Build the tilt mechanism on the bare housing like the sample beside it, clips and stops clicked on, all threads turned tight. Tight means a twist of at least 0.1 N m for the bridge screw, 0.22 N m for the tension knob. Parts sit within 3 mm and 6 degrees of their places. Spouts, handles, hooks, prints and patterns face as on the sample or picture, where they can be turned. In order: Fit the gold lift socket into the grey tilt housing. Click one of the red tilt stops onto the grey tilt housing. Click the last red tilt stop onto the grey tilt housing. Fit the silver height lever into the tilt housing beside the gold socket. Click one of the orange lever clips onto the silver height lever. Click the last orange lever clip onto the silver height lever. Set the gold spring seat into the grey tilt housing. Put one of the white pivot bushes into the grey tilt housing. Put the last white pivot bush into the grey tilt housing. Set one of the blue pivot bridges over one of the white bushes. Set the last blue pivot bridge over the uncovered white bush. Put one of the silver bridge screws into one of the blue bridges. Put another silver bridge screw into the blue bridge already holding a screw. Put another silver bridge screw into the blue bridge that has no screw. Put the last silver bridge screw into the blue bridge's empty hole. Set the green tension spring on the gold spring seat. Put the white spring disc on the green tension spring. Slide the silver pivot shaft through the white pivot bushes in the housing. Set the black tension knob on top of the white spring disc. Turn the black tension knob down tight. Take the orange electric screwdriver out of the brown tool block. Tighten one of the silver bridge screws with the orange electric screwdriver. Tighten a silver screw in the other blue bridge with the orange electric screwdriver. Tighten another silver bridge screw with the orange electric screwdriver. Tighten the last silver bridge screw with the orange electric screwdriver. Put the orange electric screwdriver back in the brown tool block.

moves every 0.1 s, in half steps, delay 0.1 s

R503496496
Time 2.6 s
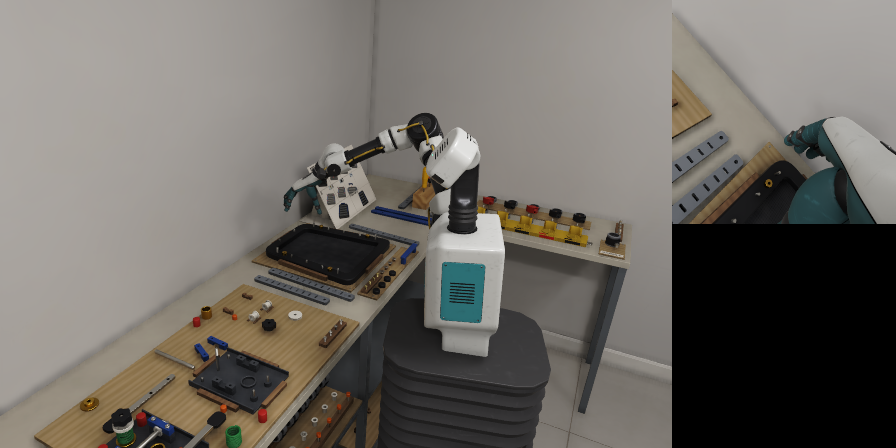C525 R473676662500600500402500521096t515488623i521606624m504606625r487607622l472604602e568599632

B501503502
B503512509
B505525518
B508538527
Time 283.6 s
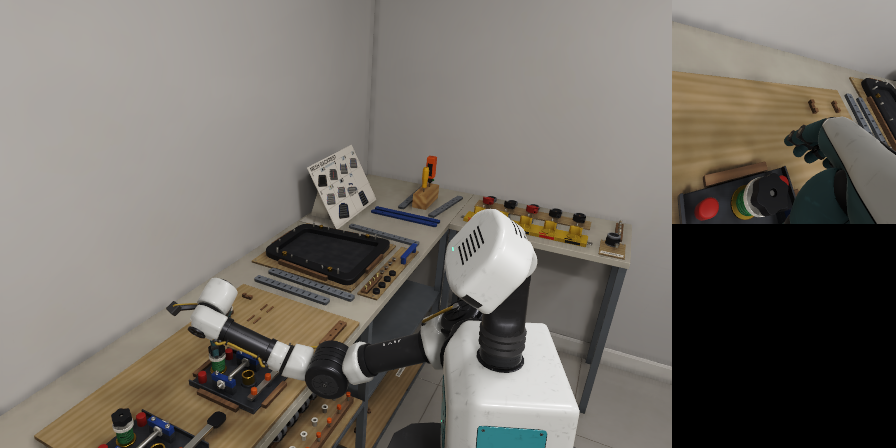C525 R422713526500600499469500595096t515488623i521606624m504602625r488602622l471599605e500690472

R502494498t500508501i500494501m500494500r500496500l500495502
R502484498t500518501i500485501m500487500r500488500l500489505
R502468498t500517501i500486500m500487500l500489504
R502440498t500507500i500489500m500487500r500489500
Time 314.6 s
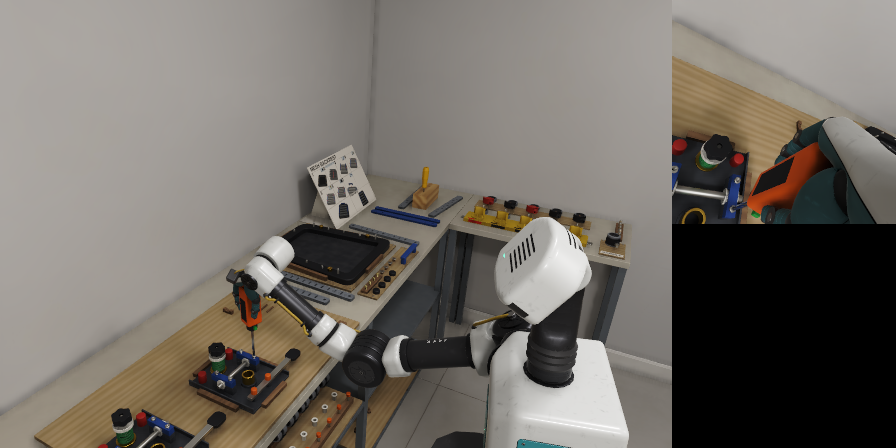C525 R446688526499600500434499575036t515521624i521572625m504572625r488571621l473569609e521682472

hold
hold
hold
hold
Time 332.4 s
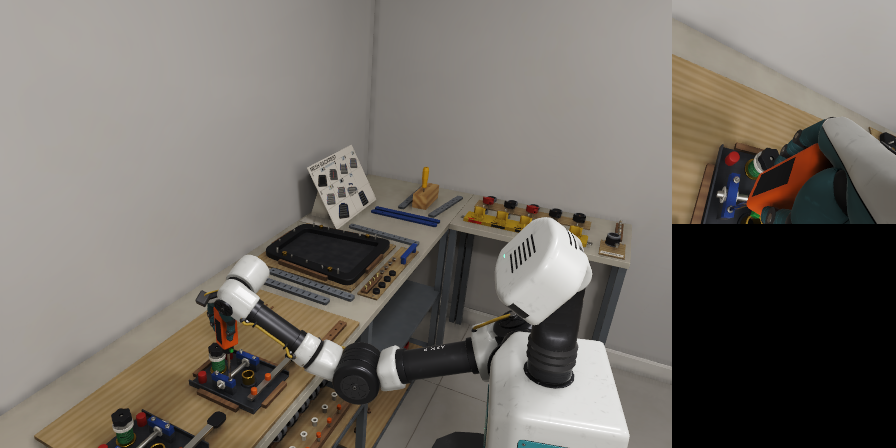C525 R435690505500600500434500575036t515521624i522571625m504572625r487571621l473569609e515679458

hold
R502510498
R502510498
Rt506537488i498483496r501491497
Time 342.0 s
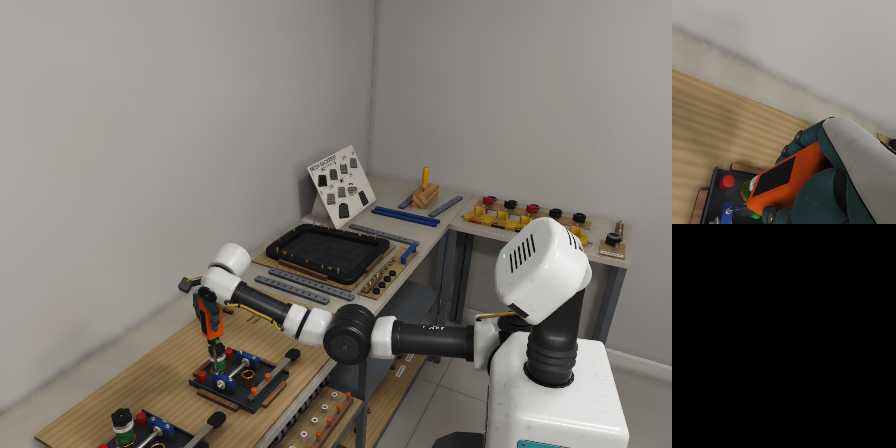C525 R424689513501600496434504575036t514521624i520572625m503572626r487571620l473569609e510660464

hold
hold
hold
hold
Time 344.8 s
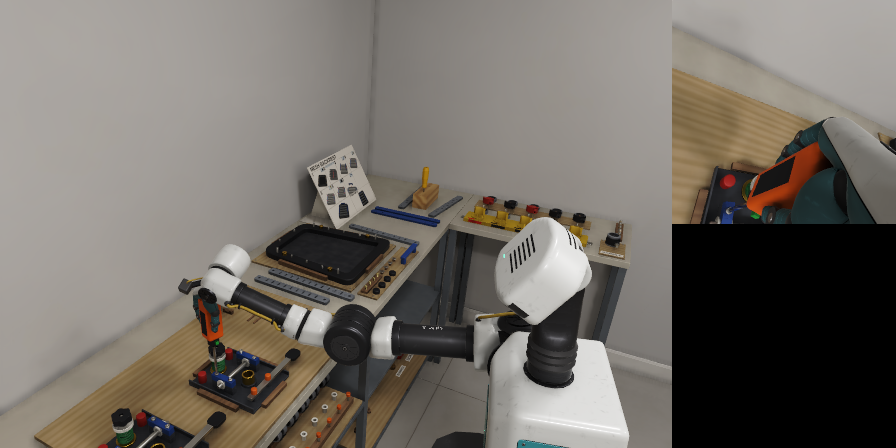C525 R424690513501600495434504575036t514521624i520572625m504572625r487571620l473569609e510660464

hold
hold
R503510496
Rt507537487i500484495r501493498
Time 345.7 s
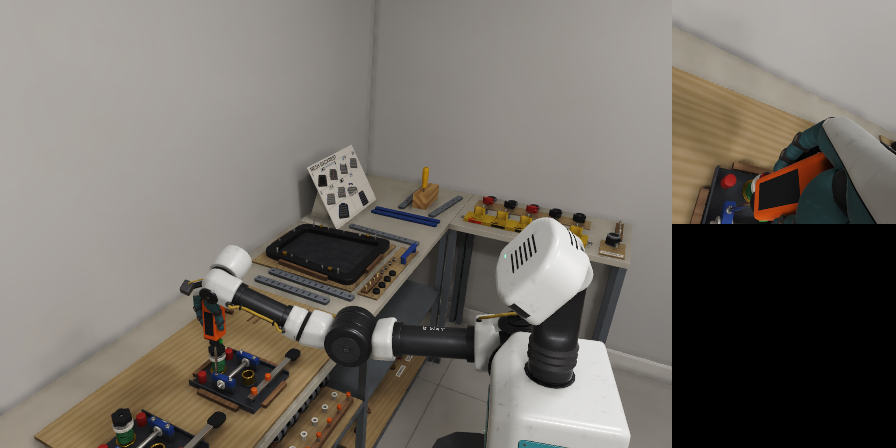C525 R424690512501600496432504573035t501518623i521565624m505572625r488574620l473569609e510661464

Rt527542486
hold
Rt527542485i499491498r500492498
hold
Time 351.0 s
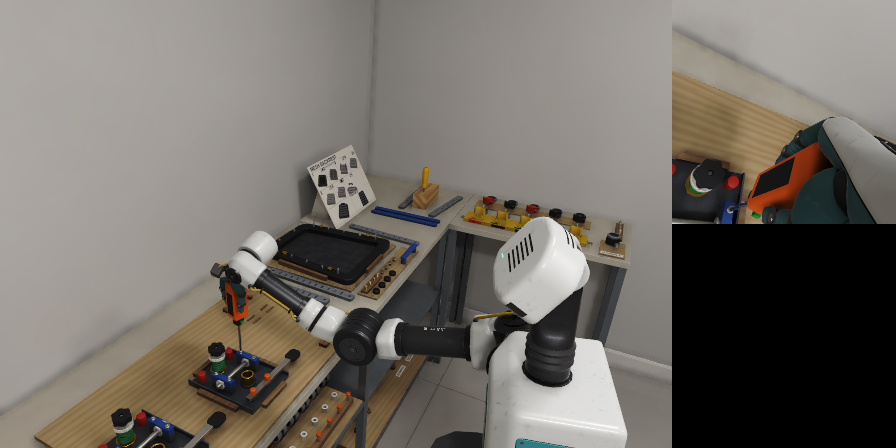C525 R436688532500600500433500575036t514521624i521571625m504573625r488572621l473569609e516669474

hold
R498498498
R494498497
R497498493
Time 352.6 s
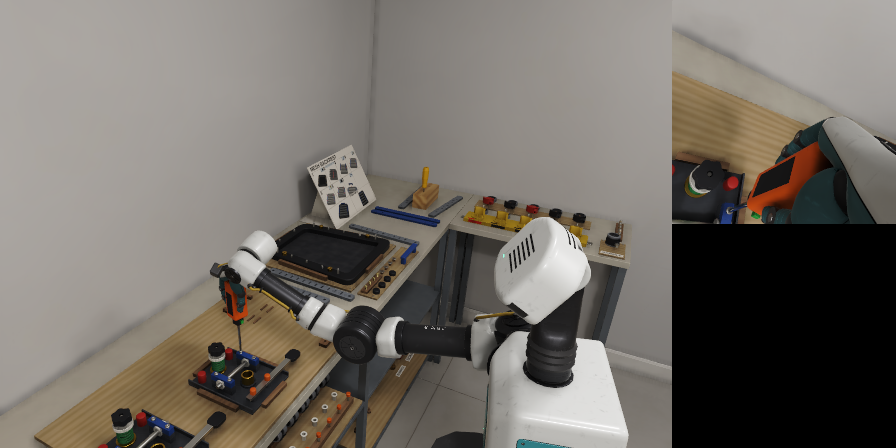C525 R436689533500600500433500575036t514521624i521571625m503572625r487572621l473569609e516668474

R505498495
hold
hold
R503498496
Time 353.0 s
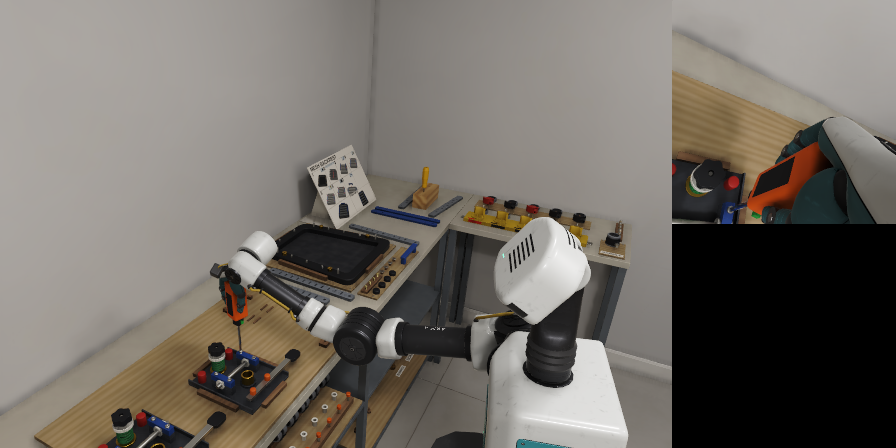C525 R436689532500600500433500575036t514521624i521571625m503573625r487572621l473569609e516668474

hold
hold
hold
R503500496t503536487r501493498
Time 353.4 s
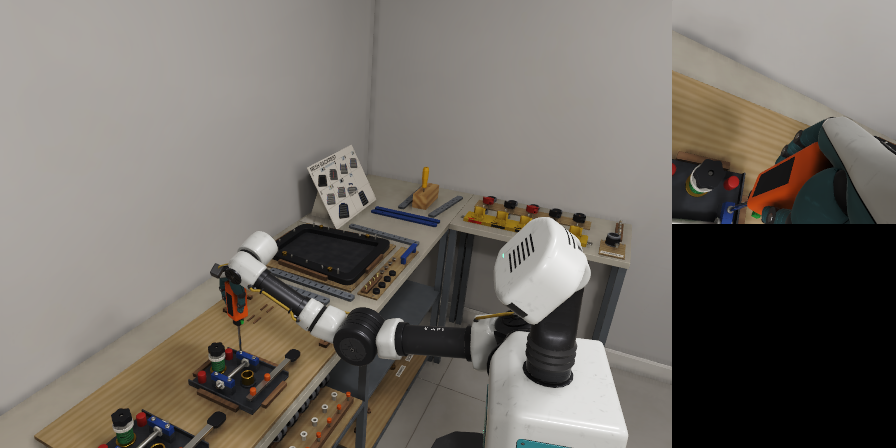C525 R436689532500600500433500575036t514521624i521571625m503573625r487572621l473569609e516669474

R501504496
R501508496
R501512496
hold
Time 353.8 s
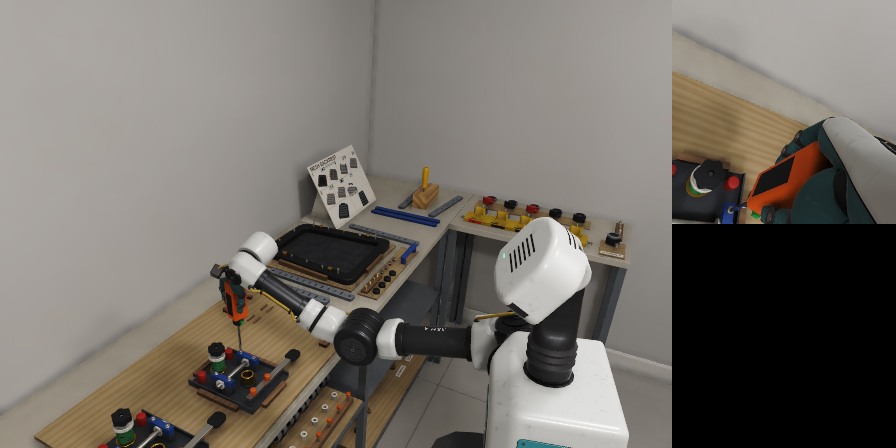C525 R436689532500600501433499575036t515521624i521572625m503572625r488571621l473569609e516669474

R502512498
hold
hold
hold
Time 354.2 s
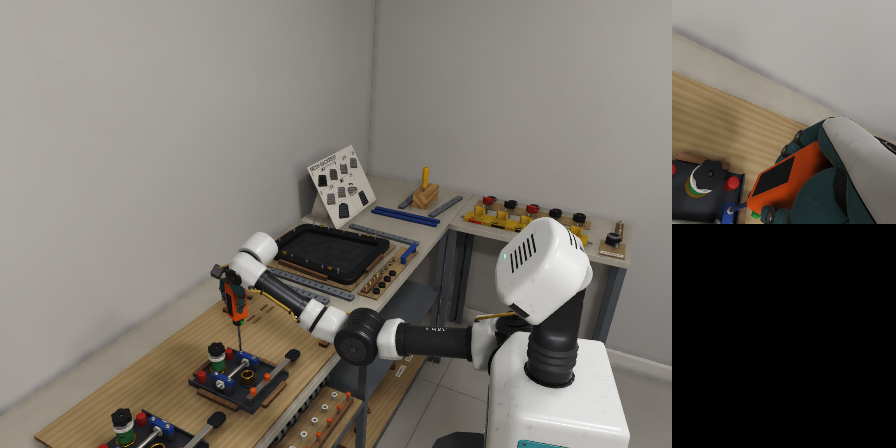C525 R436689532500600501433499575036t515521624i521572625m503572625r488571621l473569609e516669474

R503512496
hold
hold
hold
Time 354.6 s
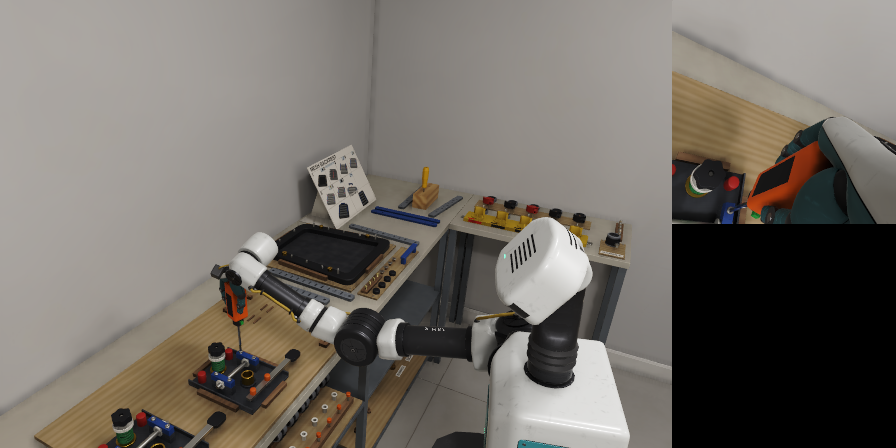C525 R436689532500600501433499575036t515521624i521572625m503572625r488571621l473569609e516669474

hold
hold
hold
hold
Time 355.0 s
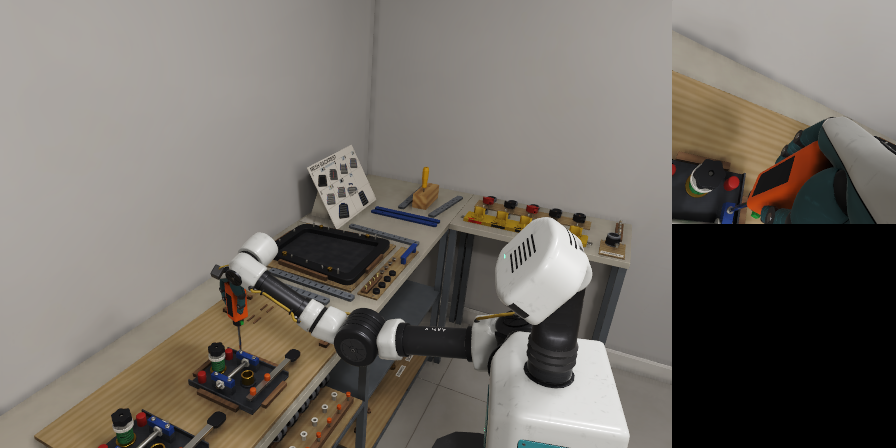C525 R436689532500600501433499575036t515521624i521572625m503572625r488571621l473569609e516669474

R501510496
hold
hold
R503510496t501536487m501490498
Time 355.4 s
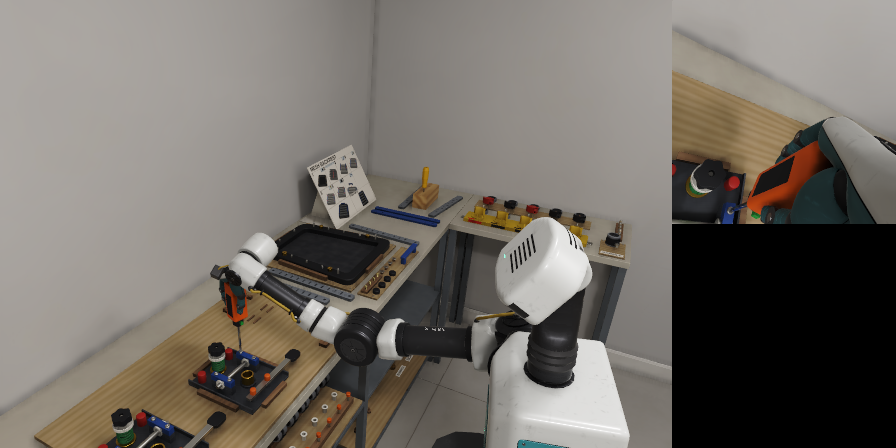C525 R436689532500600501433499575036t515521624i521572625m503572625r488571621l473569609e516669474

hold
R503510496
hold
hold
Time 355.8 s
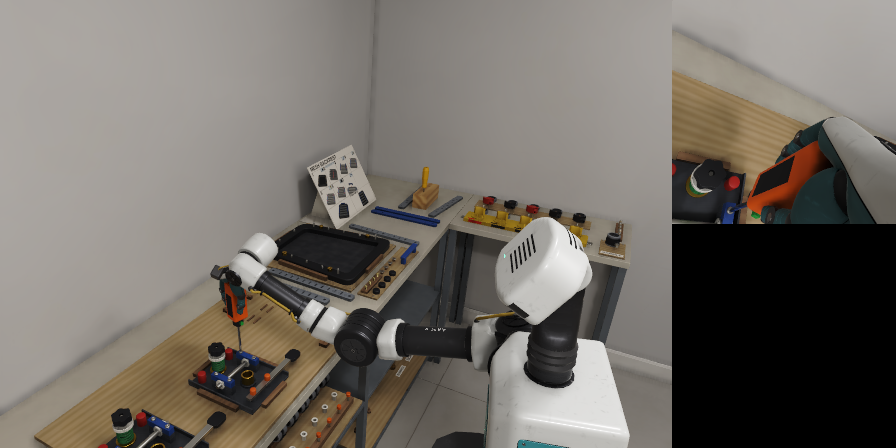C525 R436689532500600501433499575036t515521624i521572625m504572625r488571621l473569609e516669474

R503510496
hold
R503510496
hold
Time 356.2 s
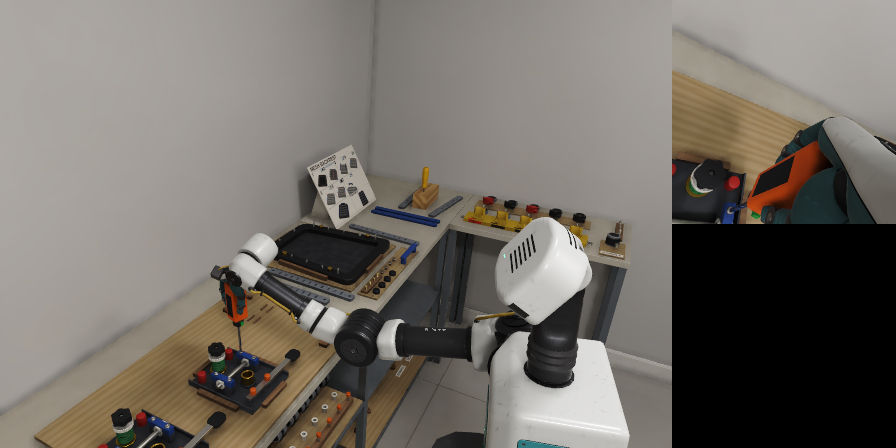C525 R436690532500600501433499575036t515521624i521572625m504572625r488571621l473569609e516669474

hold
R503510496
hold
hold
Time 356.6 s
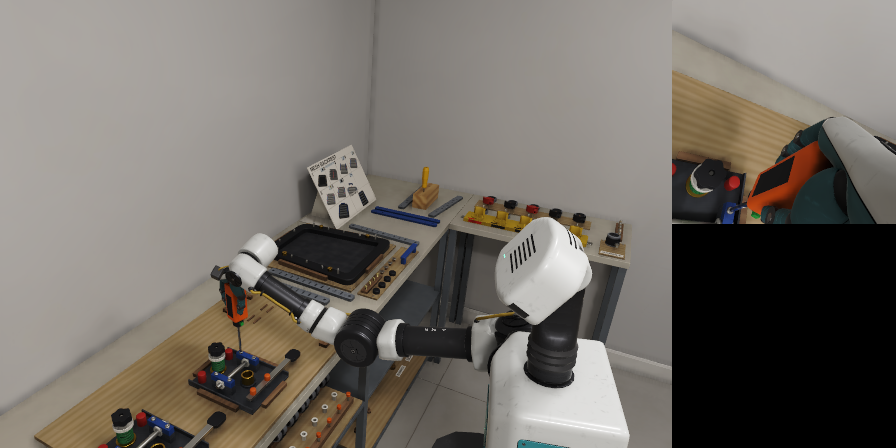C525 R436690532500600501433499575036t515521624i521572625m504572625r488571621l473569609e516669474

hold
R503510496
hold
hold
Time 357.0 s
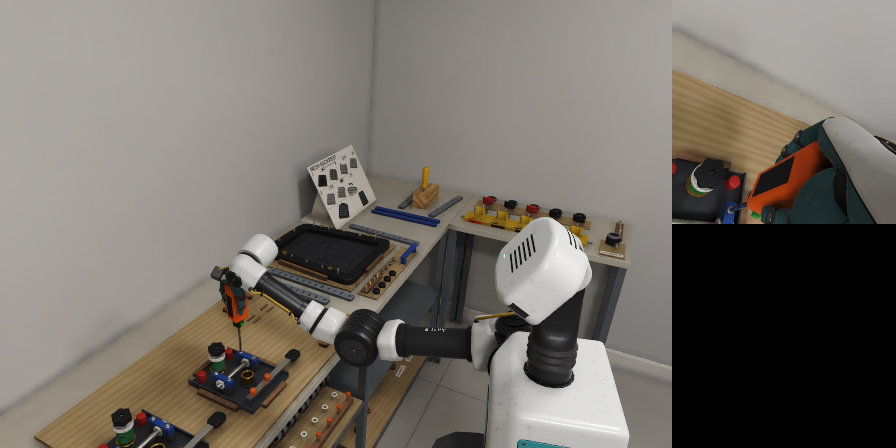C525 R436690532500600501433499575036t515521624i521571625m504572625r488571621l473569609e516670474

hold
hold
hold
R502510498
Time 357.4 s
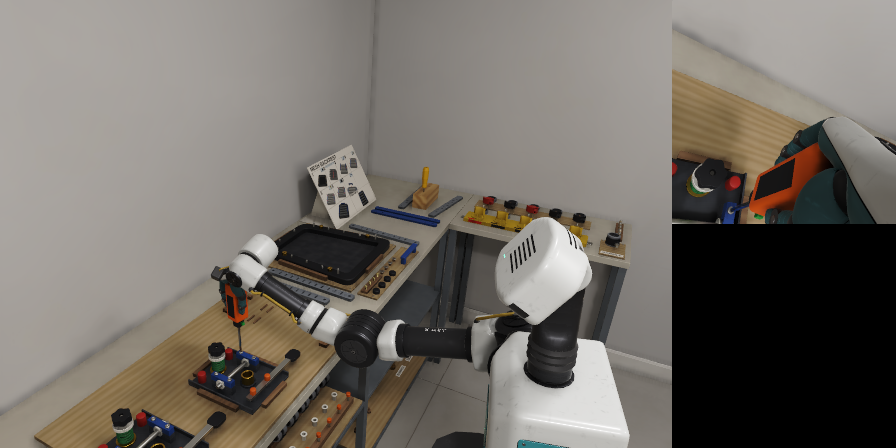C525 R436690532500600501433499574036t509521624i521570625m504573626r488574621l473569609e516670474

Rt510537488i499485497m500488497r500491498
Rt515538488i499488497
Rt521539488i499491498
Rt524539487m498488496
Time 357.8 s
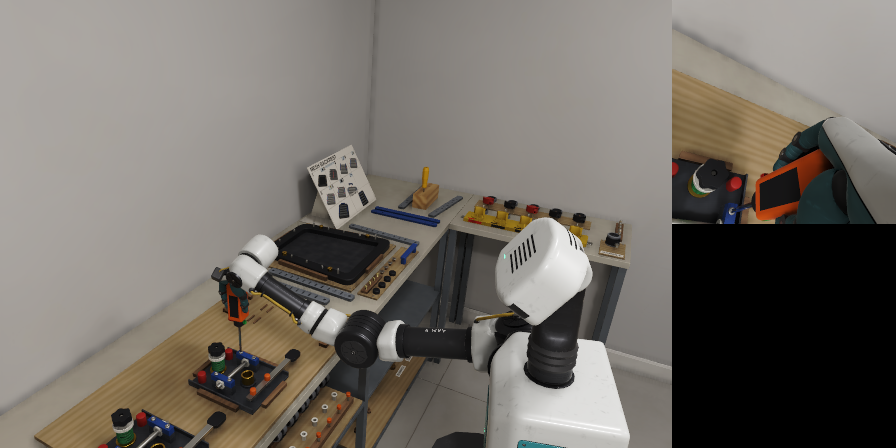C525 R436690532499600501432499573035t500520622i521566625m506573625r487574621l473569609e516670474

Rt525539487
Rt526540486i498491497m498487496
Rt527540486r501491498
Rt528540486i498490497
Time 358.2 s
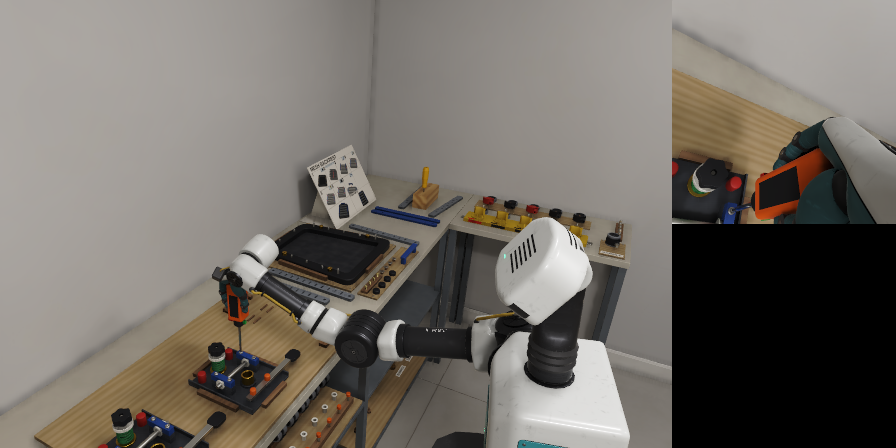C525 R436690532499600501431499573035t501520623i521566625m506574625r487573621l473569609e516670474

hold
hold
R503510496
hold
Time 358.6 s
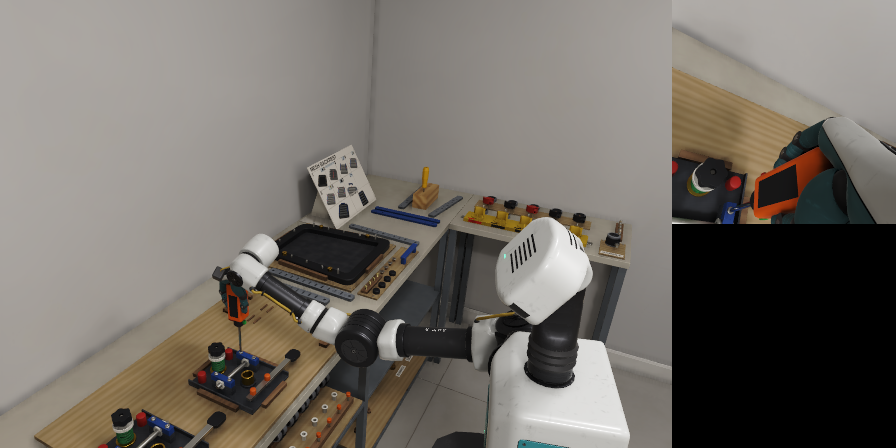C525 R436690532500600501431499573036t504520623i521567625m506574625r487572621l473569609e516670474

R503508496
R503504496
R503500496
R503494496
R503490496500498500500
R503488496500484500500
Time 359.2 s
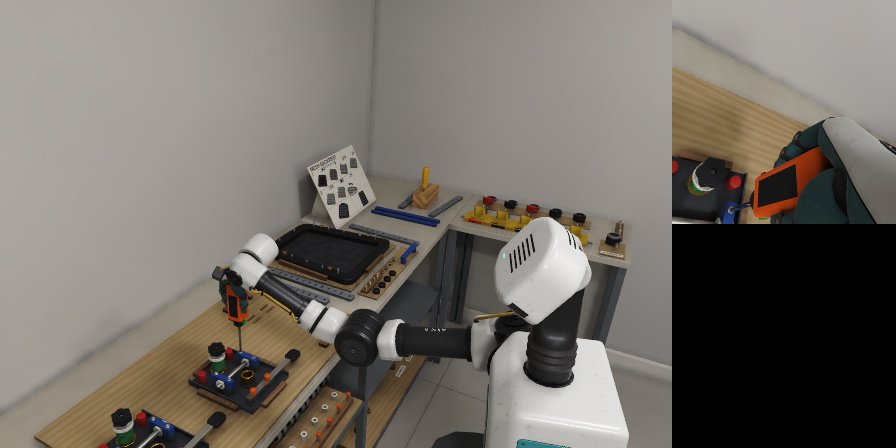C525 R436690532500600501431500573036t504520623i521567625m506574625r487572621l473569609e516670474

R503488494500472500500
R503488494500468500500t523540485i498487497m497487497
R501488494500466502500i498485496
R501488494500466502500
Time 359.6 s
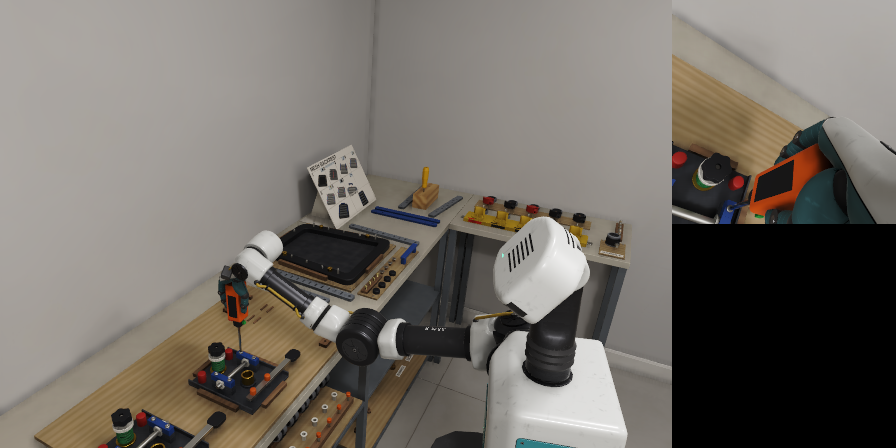C525 R437690532501600500419500559037t512521624i521571625m505574625r487571621l473569609e518671477

R503488494500464500500t516538485i499481494m499487496r501493498
R505488495502464500500
R505488495502464500500t512536485i499479494
R505486495500464502500t509536486i499478494m501489497r502495498
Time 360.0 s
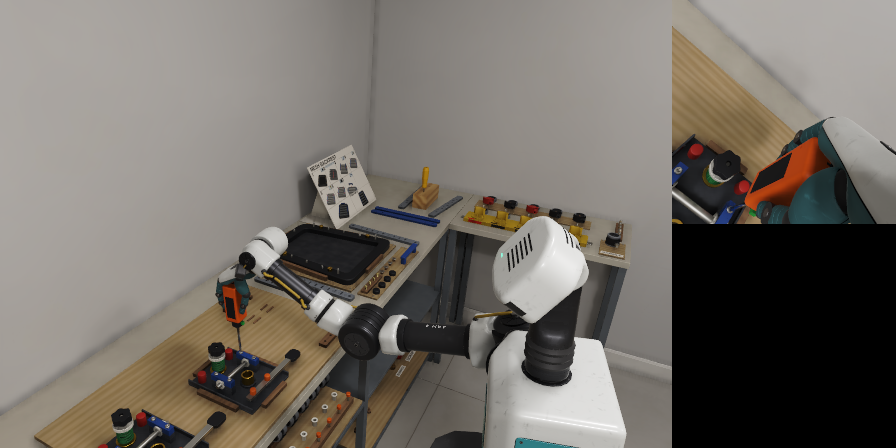C525 R436690532501600500407501536036t522522624i521573626m502573625r486566620l473569609e519670480

R503486494500464502500t505535486m501491497
R505486495500464502500
R505486495500470500500t498534487
R505490495500484500500t494533488i501477494
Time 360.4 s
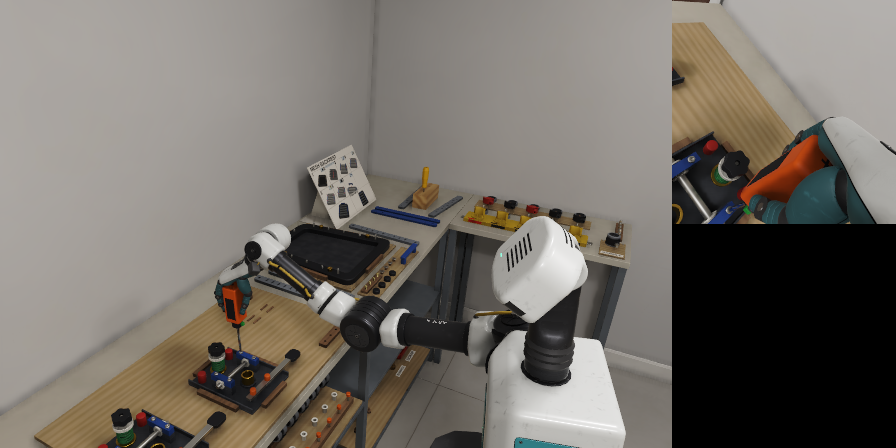C525 R436689532500600500401500512033t531524624i519573626m503569624r488562618l473569609e520666484

Rt493533487
Rt492534487
Rt492534487m501493498r500499500
Rt492534487
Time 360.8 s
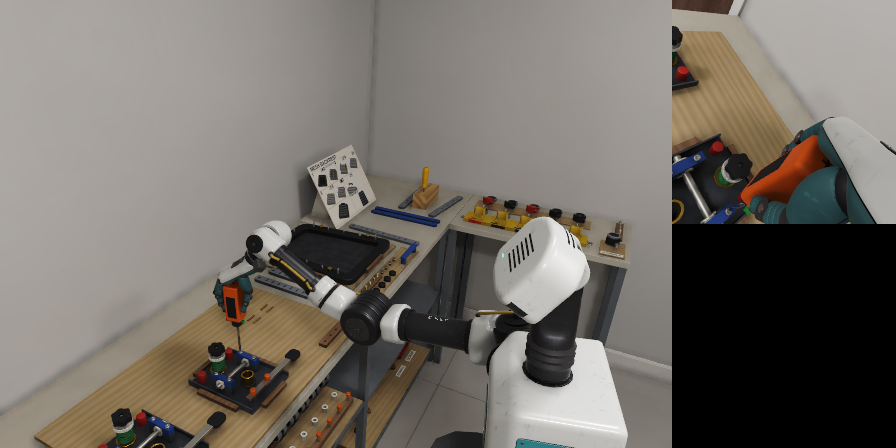C525 R437689531500600500400500504034t528523624i520573626m503570624r488563619l473569609e520664485

Rt492534487r501498500
R505488497
R503478496t493535487i500478494m501491497
R503454496
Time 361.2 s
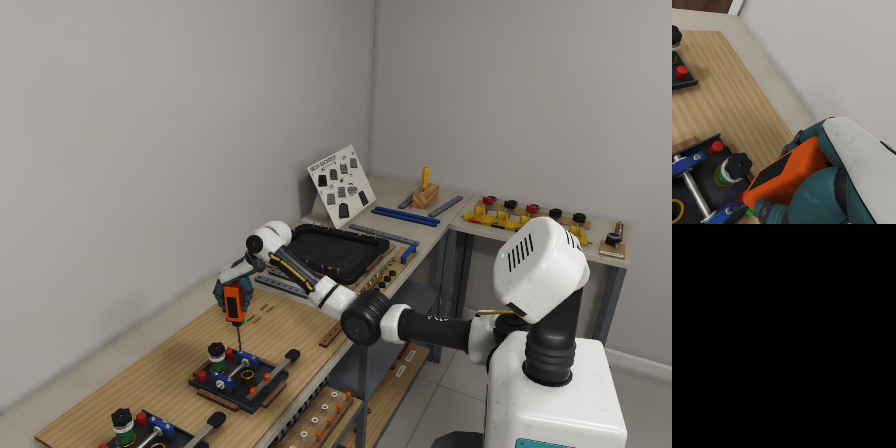C525 R437689531500600500400500505035t523522624i520573626m503571625r487566620l473569609e520664485

R503426496t493535487i500479494
R503400496
R505384497
R514382503
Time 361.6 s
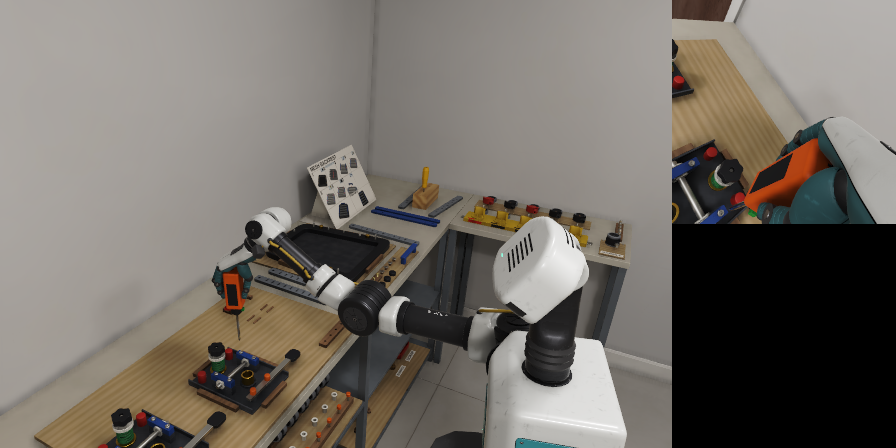C525 R437677532500600500400500505036t519522624i521572626m503572625r487568621l473569609e519656485

R529386518t496536487
R550408538500504500500
R572436559500508500500
R586466572500510498500
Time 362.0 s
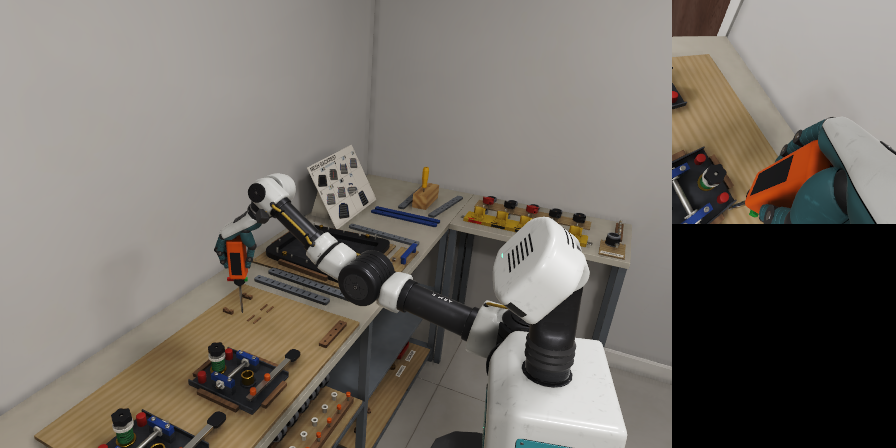C525 R441657535500600500400500505036t516521624i521572626m503573625r487569621l473569609e519638486

R589484576500510500500
R589490576500510500500t497536487i499481495
R589492576500510500500
R586490572500508500500
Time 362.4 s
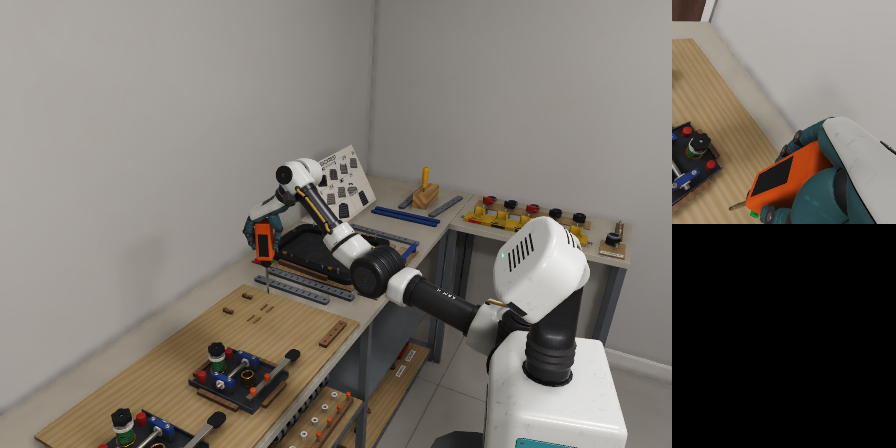C525 R455653549500600500401500511036t515521624i521571625m503573625r487569621l473569609e526641496

R581492565500508498500
R567492552
R546494535502504500500
R527494517
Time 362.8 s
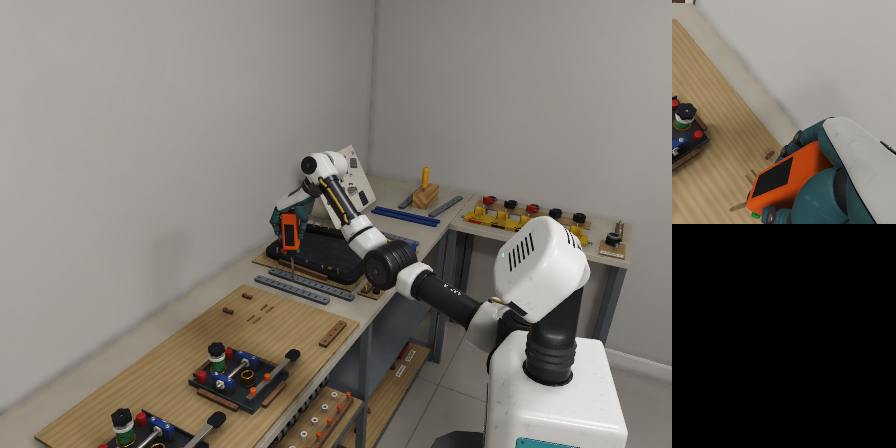C525 R472652564500600500401500517036t514521624i521571626m503573626r487570621l473569609e533640503

R511494504500502500500
hold
hold
R503494493502500500500
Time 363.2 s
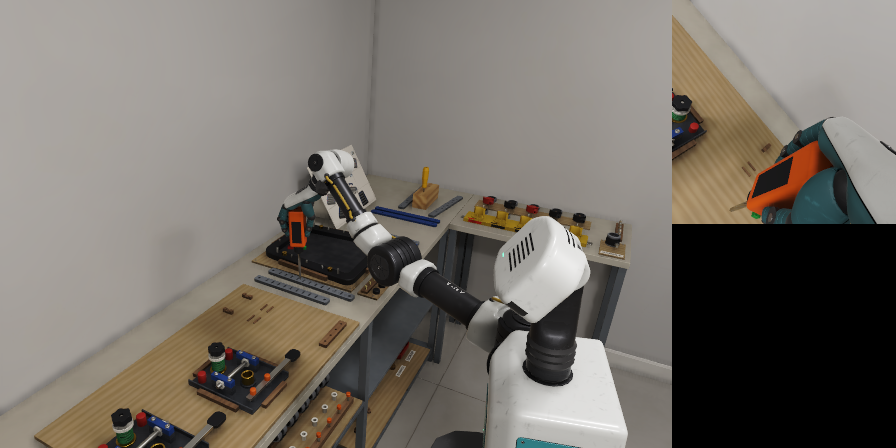C525 R475652567500600499402500518036t514521624i521571626m503573626r487570621l473569609e535639504

hold
R505496495
hold
Rt500536487i499482495
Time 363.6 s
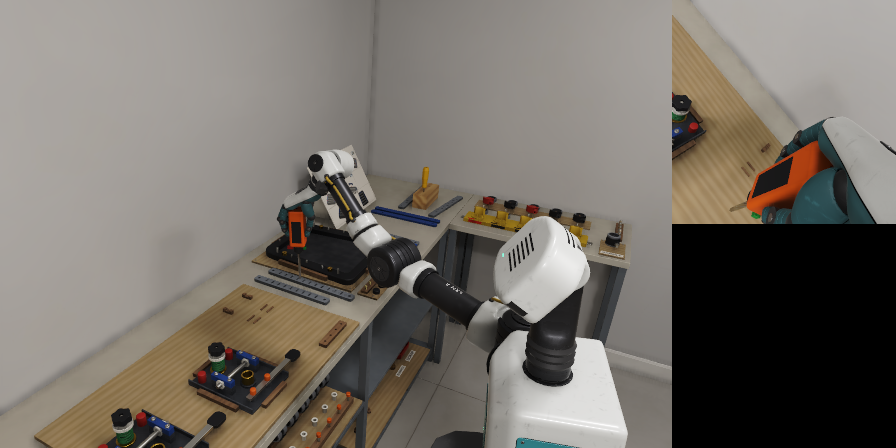C525 R475652567500600500402500518036t514521624i521571626m503573626r487570621l473569609e535640505

hold
R503494493
hold
hold
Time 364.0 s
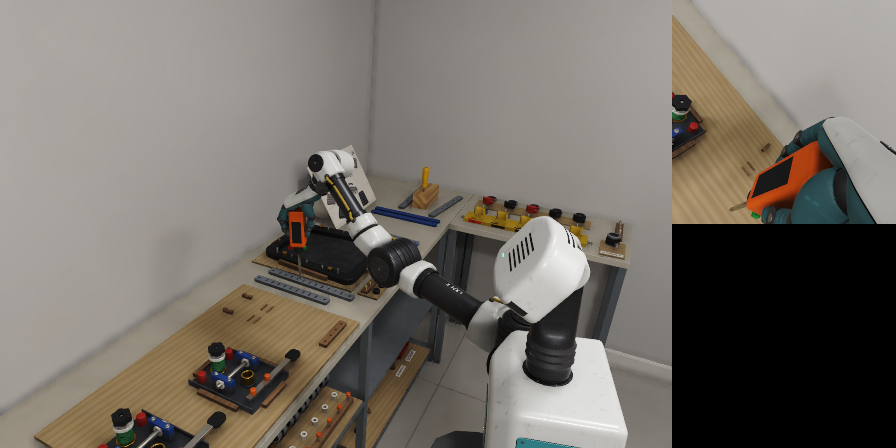C525 R475652567500600500402500518036t514521624i521571626m503573626r487570621l473569609e535640505

hold
hold
B500497500
B501494499
B501491499
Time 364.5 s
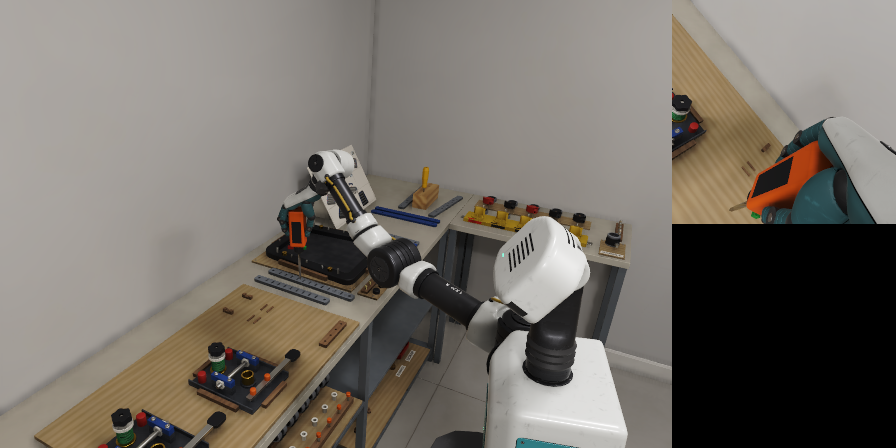C525 R475652567500600500402500518036t514521624i521571626m503573626r487570621l473569609e535641505

B501489498
B501485498
B502482497
R503494494 B502480497
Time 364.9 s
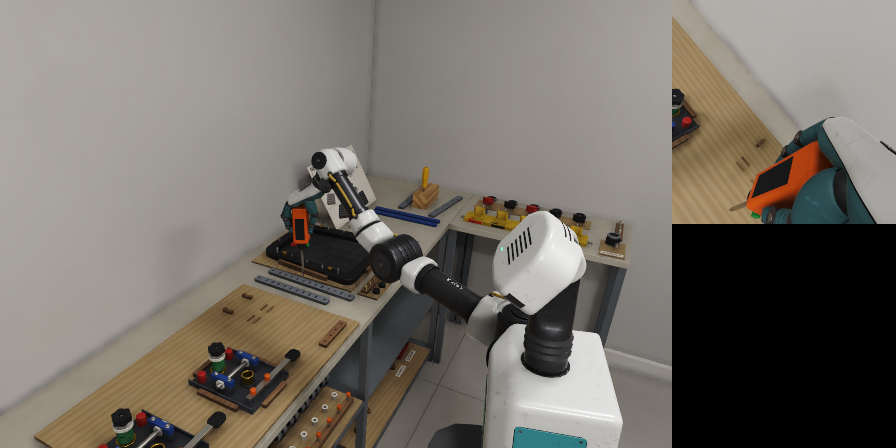C525 R477652573500600500402500519036t514521624i521571626m503573626r487570621l473569609e537640510

B502477497
B502474496
B503471496
B503469495
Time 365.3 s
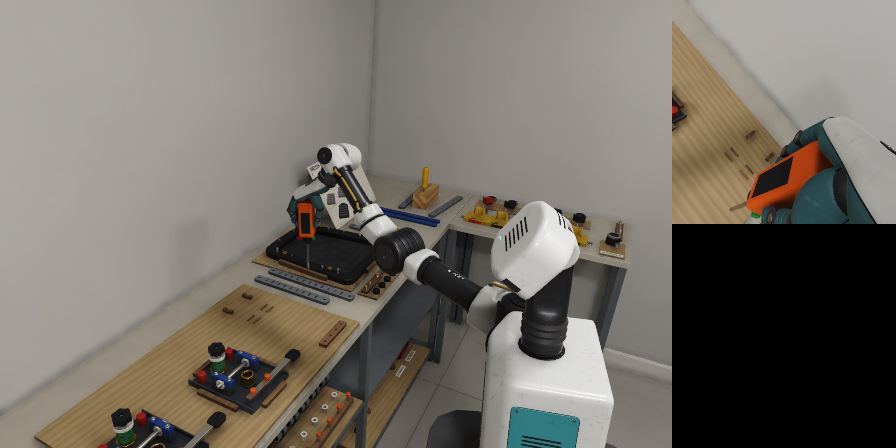C525 R481652584500600500402500520036t514521624i521571626m503573626r487570621l473569609e539640520

B503466495
B503463494
B503461494
B504460494
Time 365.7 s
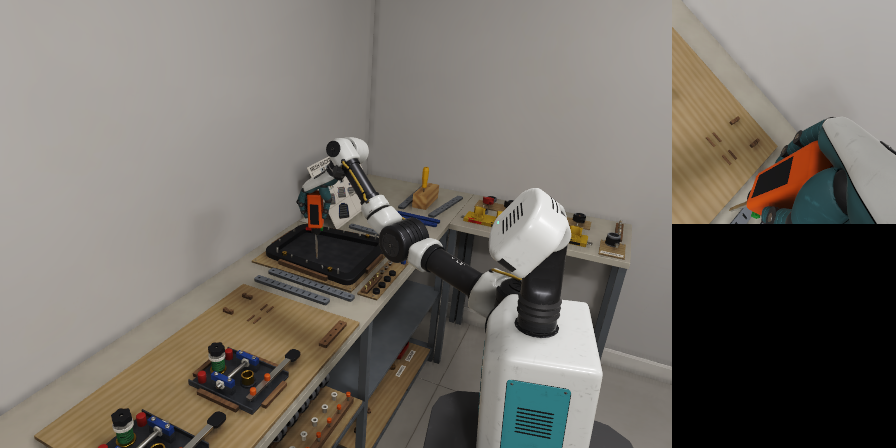C525 R487652600500600500402500521036t514521624i521571626m503573626r487570621l473569609e544640534

B504457494
B504454494
Rt501536487r502492497 B504452493
B504451492
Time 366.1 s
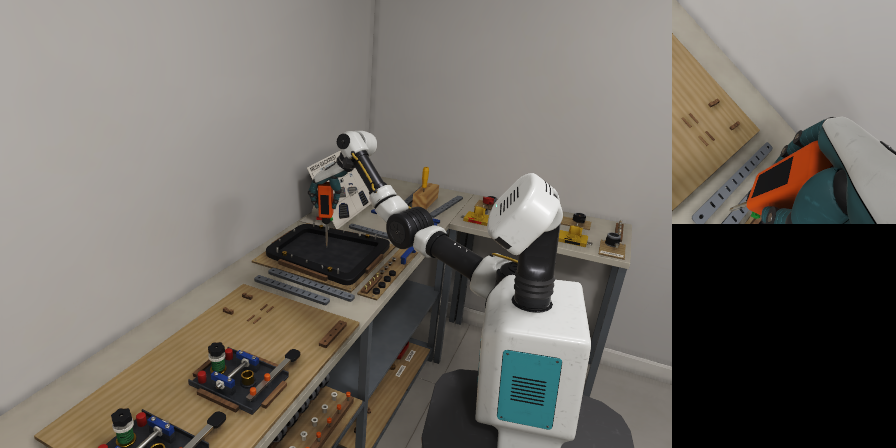C525 R494652620500600500403500523036t514521624i521571626m503573626r487570621l473569609e550641553

B505448492
B505447492
Rr502493498 B505445492
B505443492
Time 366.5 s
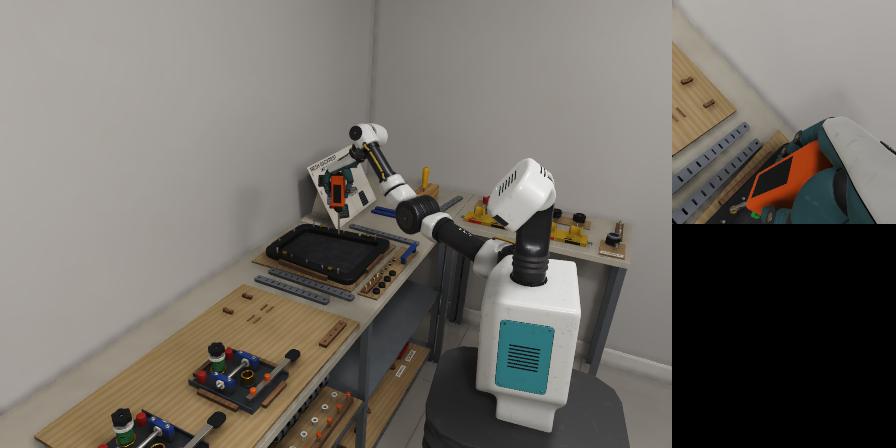C525 R504652644500600500403500526036t515521624i521571626m503573625r487570620l473569609e558641575

B505442492
B505442491
B505441491
B505439491
